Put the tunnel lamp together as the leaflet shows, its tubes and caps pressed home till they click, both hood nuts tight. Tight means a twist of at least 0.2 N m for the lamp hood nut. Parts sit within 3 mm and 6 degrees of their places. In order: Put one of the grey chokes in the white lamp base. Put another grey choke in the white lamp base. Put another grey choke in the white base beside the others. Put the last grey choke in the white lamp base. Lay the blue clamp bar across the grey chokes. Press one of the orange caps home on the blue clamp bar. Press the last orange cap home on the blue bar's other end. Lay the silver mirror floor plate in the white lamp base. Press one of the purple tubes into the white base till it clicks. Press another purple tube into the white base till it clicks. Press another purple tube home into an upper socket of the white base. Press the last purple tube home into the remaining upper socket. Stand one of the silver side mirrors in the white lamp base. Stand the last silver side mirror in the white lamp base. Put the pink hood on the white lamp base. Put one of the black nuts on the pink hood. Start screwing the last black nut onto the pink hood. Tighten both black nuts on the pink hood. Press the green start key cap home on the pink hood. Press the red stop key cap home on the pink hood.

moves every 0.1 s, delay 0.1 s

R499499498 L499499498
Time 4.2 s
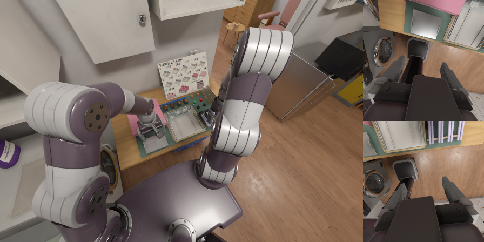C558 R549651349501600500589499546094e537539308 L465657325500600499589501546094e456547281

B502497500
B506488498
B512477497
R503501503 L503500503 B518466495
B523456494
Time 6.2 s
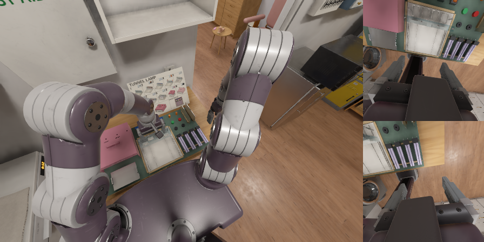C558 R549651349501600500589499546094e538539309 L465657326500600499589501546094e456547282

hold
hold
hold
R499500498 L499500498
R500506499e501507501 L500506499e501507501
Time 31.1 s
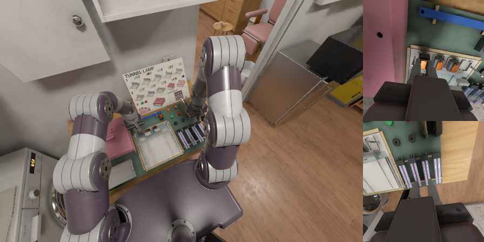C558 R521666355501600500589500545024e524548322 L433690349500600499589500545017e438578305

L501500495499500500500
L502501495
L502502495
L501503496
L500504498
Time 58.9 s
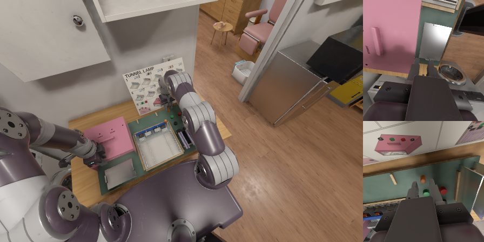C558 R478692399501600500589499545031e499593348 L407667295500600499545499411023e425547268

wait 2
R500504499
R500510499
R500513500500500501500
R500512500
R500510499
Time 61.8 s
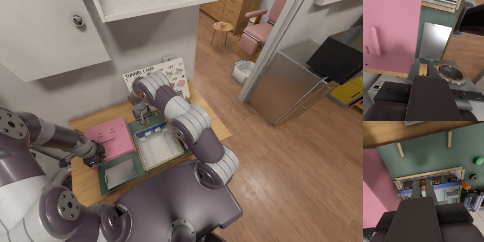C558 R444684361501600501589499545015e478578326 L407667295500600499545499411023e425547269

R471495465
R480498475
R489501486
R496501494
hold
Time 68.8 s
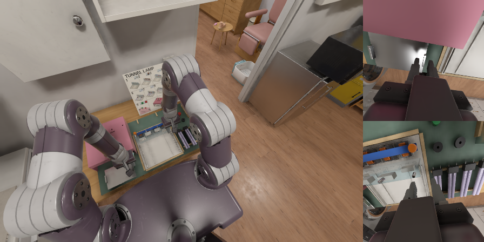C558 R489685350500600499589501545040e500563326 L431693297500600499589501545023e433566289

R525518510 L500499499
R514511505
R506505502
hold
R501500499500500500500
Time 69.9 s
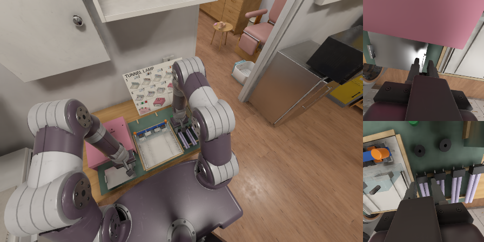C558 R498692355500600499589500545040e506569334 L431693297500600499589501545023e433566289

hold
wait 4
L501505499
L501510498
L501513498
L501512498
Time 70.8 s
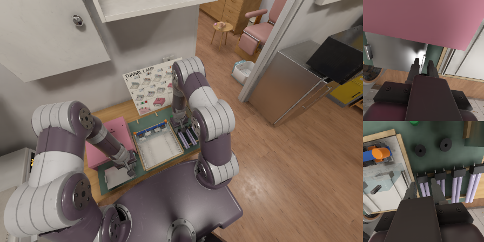C558 R498692354500600499589500545040e506569334 L432696297500600499589501545023e434568289

L501510498
L500507498
hold
L500500499
hold
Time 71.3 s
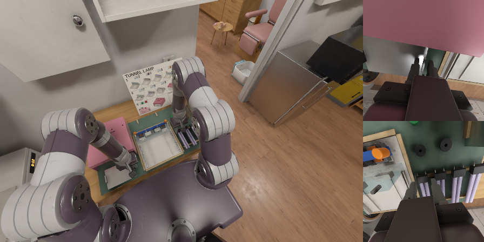C558 R498692355500600499589500545040e506569334 L432700296500600499589501545023e434573289

L501499499500500499477
hold
hold
hold
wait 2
L500489499501500496500
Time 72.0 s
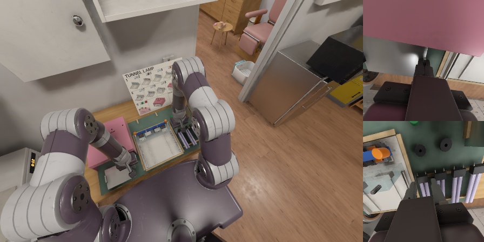C558 R498692355500600499589500545040e506569334 L432700296501600499589500545005e434573288

L500477499502500492500
L500463499502500492500
L501453498501501494500
L502449499500502497500
L504451500500503499500
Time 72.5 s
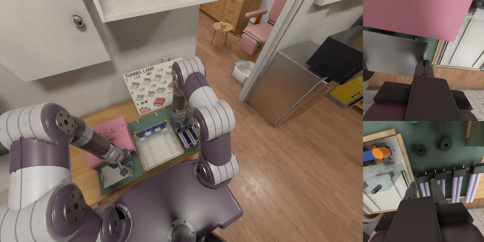C558 R498692355500600499589500545040e506569334 L432683297512599502589488545005e431560281

L509461501500508500500
L514472501500513500500
L521483503501521500500e515488496
L527490505502527500500e517494501
L530493507502529500500e519497502
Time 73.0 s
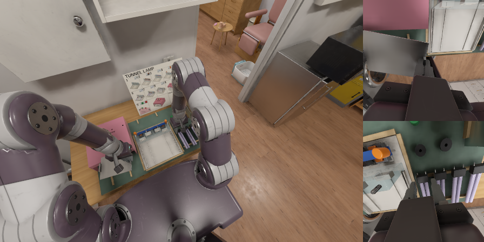C558 R498692355500600499589500545040e506570334 L439668298512599500597488521005e436546274

L530493507502530500500e518499500
L531493506502531499500e518499500
L531493506502531499500e518500500
L530494506503531499500e517501500
L531496506503531499500e517502501
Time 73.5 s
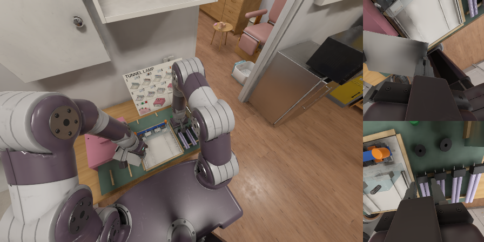C558 R498693355500600499589500545040e506570334 L455665302512599497593488465005e446544274

L531497507503531499500e517504504
L530499507502530499500e517505505
L530504507503530499500e518508508
L528511506503528499500e518512512
L521521504502521499500e516517518
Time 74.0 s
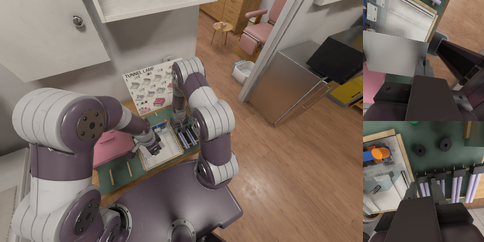C558 R498692355500600499589500545040e506570334 L471665306511599495560489421005e455546276

L513532502501513499500e514524524
L506543501501506499500
L502549500502502501500
L500547500503500505500
L499540499505500508500
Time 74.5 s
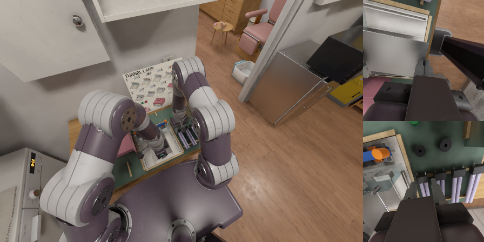C558 R498692354500600499589500545040e506569334 L476686307510599494545490411005e463560289

L498528500505500508500
L499516501504499506500
L500507501
hold
L499500498
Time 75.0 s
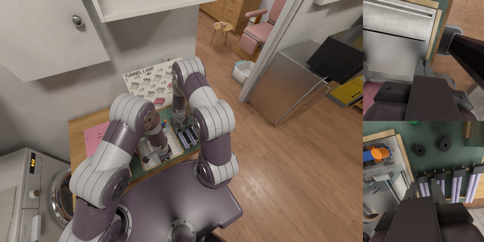C558 R498692354500600499589500545040e505569334 L475696308500600499546499411005e471570296

hold
hold
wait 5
L499498499
hold
hold
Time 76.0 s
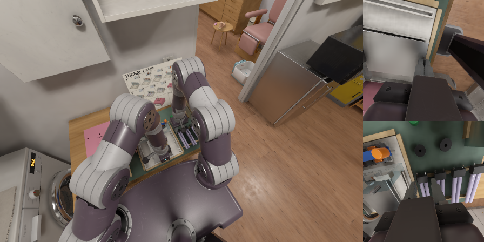C558 R498692354500600499589500545040e506569334 L475697308500600499546499411005e471570297

L499499499
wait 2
L499500501
L498502503501501500500
L497503503
L498504502
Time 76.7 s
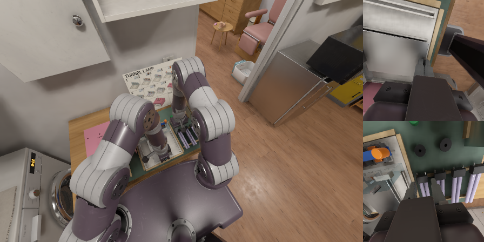C558 R498692354500600499589500545040e506569334 L474697309500600499545500411005e470571297

L499504500
L499504499
L500504499
L500504500
L500503499
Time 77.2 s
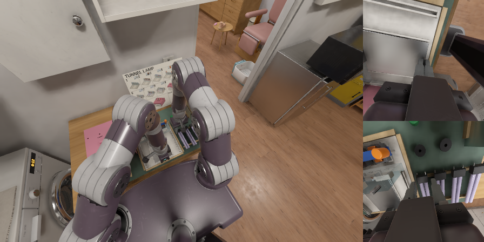C558 R498692354500600499589500545040e506569334 L474700309500600499545500411005e471573299

hold
hold
L499499499500500500513
hold
hold
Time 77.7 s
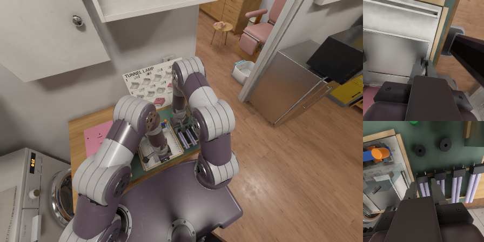C558 R498692354500600499589500545040e506569334 L474701310499600499545500411018e471574299

hold
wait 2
R499503499 L499493498499500499500
R499506498 L499487498499500498500e493489498
R499508498 L497483499499500496500e489485496
R499510498 L487480497499500496500
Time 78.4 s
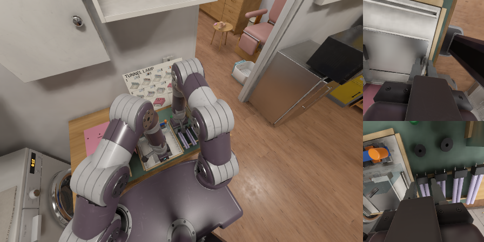C558 R498694354500600499589500545040e505571335 L474698309501600498545498411018e469572298

R498512499 L474478494499500496500
R498509499 L462478490
R499506498 L454480489501500499500
L452481488
R500501499501499499461 L451482487501500500500
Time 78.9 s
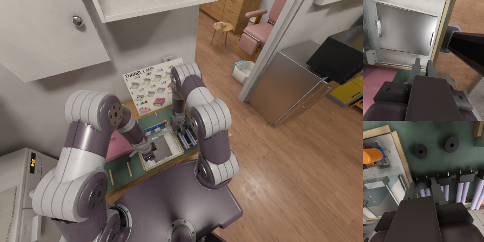C558 R497699354500600499589500545040e504575337 L457686306507600499545496411018e454562292

L451482487501501501500
R500499499500500500500 L451482487
L451482488501500501500
R500499499 L451483488
L451482487501500502500
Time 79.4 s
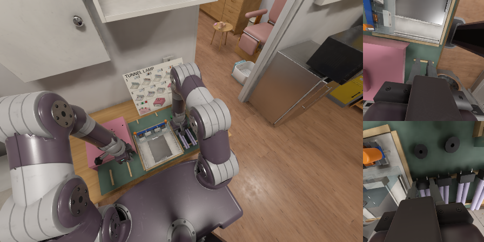C558 R497700354501600499589500545031e504576337 L434677302508600501545497411018e435553282

L452482487
L456483489499500504500
L463486491498500506500
L474490493497500506500
L484494495498500505500
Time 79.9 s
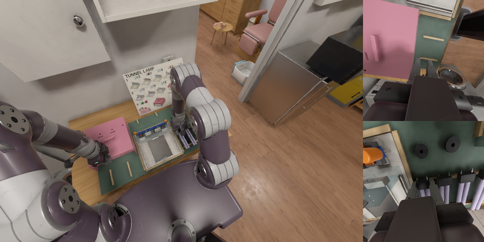C558 R497700354501600499589500545031e504576337 L410668296503600501545499411018e424547271

L493497497
L497498499499500501500
L499499499
hold
hold
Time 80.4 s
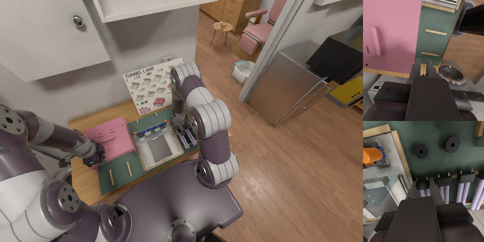C558 R497700354501600499589500545031e504576337 L407667295500600499545499411018e423546270

hold
L502500499
hold
L502499500
hold
hold
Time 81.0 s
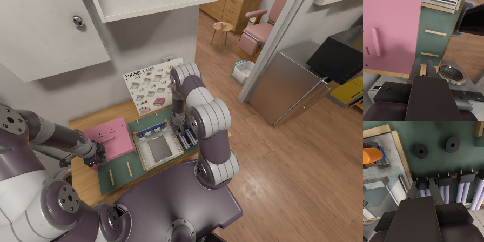C558 R497700354501600499589500545031e504576337 L407667295500600499545499411018e423546271

hold
R500491499
R499483498
R493481493
R486485486
R475490482
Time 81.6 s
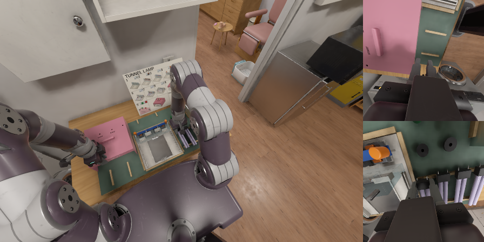C558 R496694353501600499589500545031e504571334 L407667295500600499545499411018e423546270

R466494480
R466497483500500501500
R471500490
R481502498
R492504503
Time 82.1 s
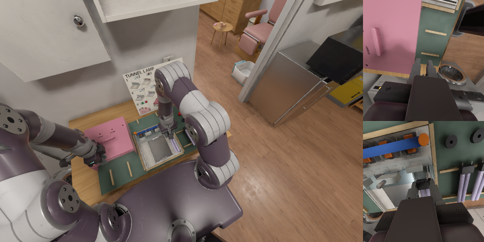C558 R481692346501600500589500545031e494569327 L407667296500600499545499411018e424546271

R498503503
hold
hold
hold
hold
R501499500
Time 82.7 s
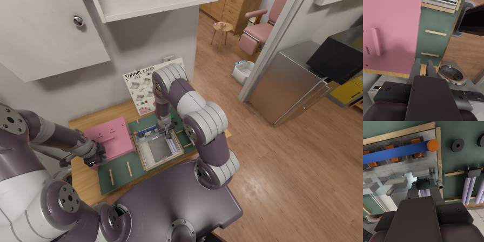C558 R478693346500600500589500545031e492571327 L407667295500600499545499411018e423546271

hold
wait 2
R500499501
R499499502500499500500
R498499504
R498499505
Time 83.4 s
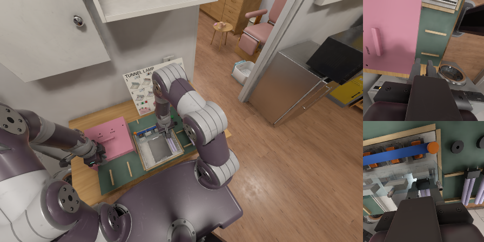C558 R478693347500600499589500546031e492571328 L407667295500600499545499411018e423546271

R499499503
hold
hold
hold
R499499502
R498499504
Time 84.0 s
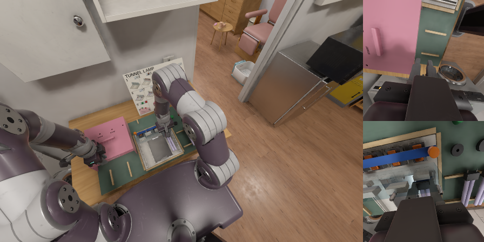C558 R477693348500600499589500546031e492571328 L407667295500600499545499411018e423546271

R498498505
R498498505
R497499507
R496499508
R495499509
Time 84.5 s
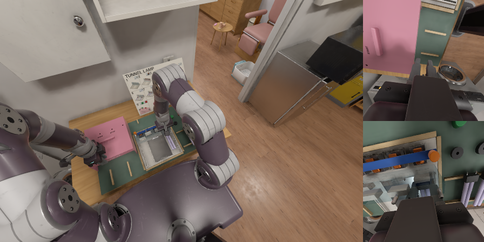C558 R476693351501600498589500546031e491572330 L407667296500600499545499411018e423546272

R494499512 L500500501
R493499514
R500500502501500500500
R499500502502500501500
hold
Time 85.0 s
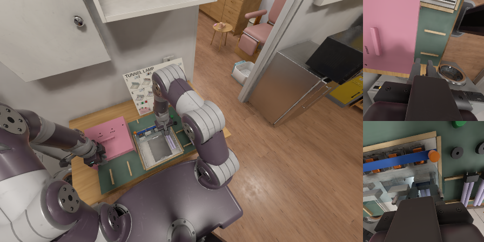C558 R476693351501600498589500546031e491573330 L407667296500600499545499411018e423546272

R499499502
hold
hold
R500498501502500501500
R501498499
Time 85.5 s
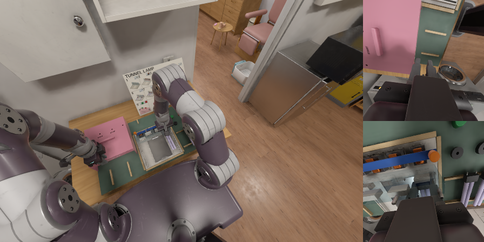C558 R477693350501600498589500546031e491572329 L407667296500600499545499411018e423546271

hold
hold
hold
R501498499501500501510
R501498498501500500508
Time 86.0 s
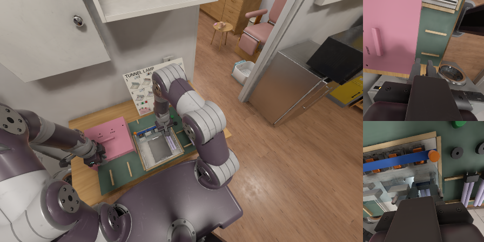C558 R477693350501600499589500546034e492572328 L407667295500600499545499411018e424546270

hold
hold
hold
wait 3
R502500499
hold
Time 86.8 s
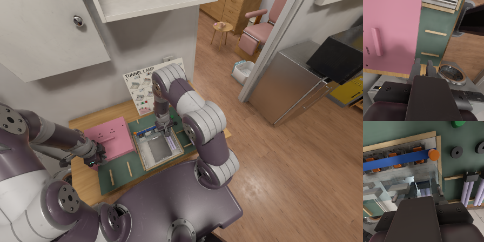C558 R477693350501600500589500546039e492572328 L407667295500600499545499411018e423546271

hold
hold
R501489498
R502479496
R504468496
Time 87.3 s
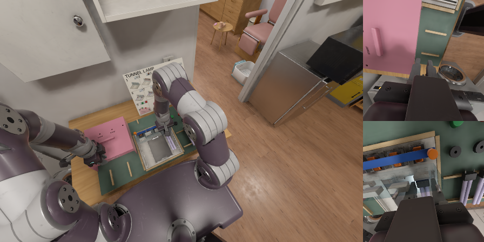C558 R477690349501600500589500546039e492570327 L407667295500600499545499411018e423546270

R507462498
R515468503
R524481509
R534498514
R541511517500500500500
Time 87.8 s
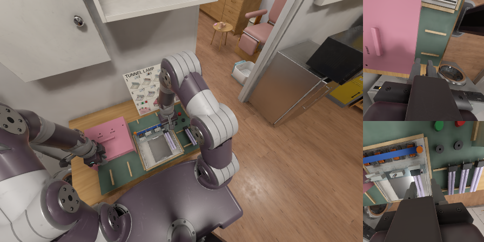C558 R485676351500600500589500546039e501558323 L407667296500600499545499411018e423546271

R544518517
R544520517
R543520517
R543520516
R539518515501501499500
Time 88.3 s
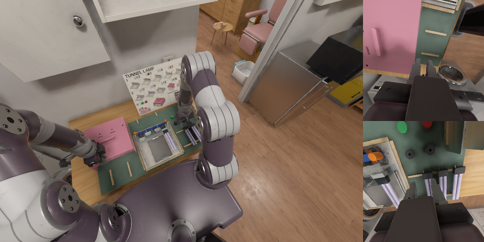C558 R507686360500600499589501546039e513564333 L407667295500600499545499411018e423546270

R533515512
R523510508
R513506505
R506502502
hold
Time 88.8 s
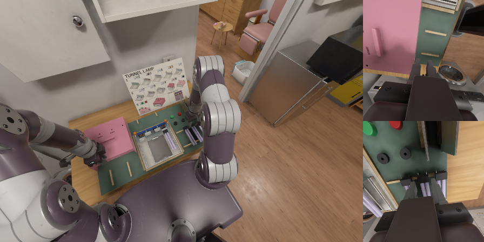C558 R520692365500600500589500545039e522571340 L407667295500600499545499411018e423546270

R500499499
R500499499500500500500
hold
hold
hold
hold
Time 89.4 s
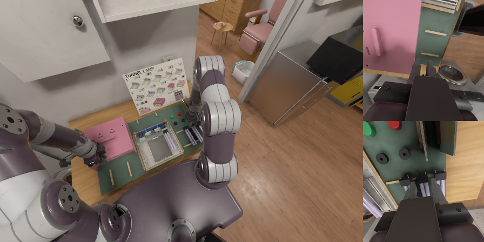C558 R520692366500600500589500545039e522571340 L407667295500600499545499411018e423546270

hold
hold
hold
R499499499
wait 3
R500505499
R500510499
R500513499
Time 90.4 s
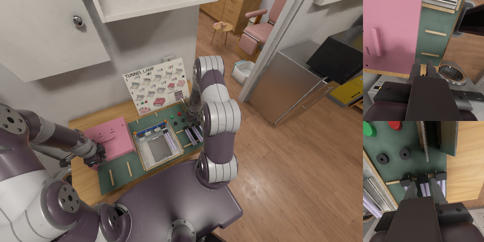C558 R520693366500600500589500545039e522572340 L407667295500600499545499411018e423546271

R500512498
R499510498
R499507499
hold
hold
